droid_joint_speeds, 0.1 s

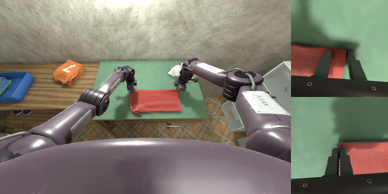R joints 68 23 -102 42 -57 0 19, 603 -256 36, 9 0 -100, -100 -3 -9, 3. L joints 50 -4 -18 18 -27 -65 -49, 613 109 15, -2 0 -100, 100 3 -2, 30. Torso joints 825. Base. Head 0 60. Camera 122 -1 759, 50 0 -87, 0 -100 0

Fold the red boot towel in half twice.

[0.00, -0.01, 0.00, -0.01, 0.00, 0.00, 0.00, 0.96, -0.12, 0.04, -0.06, 0.23, -0.10, -0.07, 0.17, 0.79, 0.000, 0.000, 0.000, 0.00, 0.00, 0.00]
